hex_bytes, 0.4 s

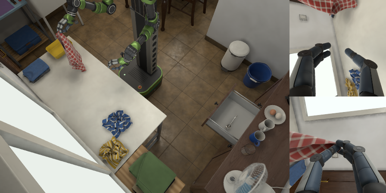R -645 1070 1024, -45 6 -89, -3 -100 -6, 0, tips 0 -3 145, 12 4 147, -12 3 146. L -305 1303 864, -89 43 -13, 42 90 6, 35, tips 0 27 146, 12 -25 147, -12 -26 146. Base. Camera 1827, -3 91 42, 100 3 0

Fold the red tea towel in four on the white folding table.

7B99A39277277D7808FFF80080080080080080080080080084493A8797978DD8709B480083D8018007B78018007C4801800800800
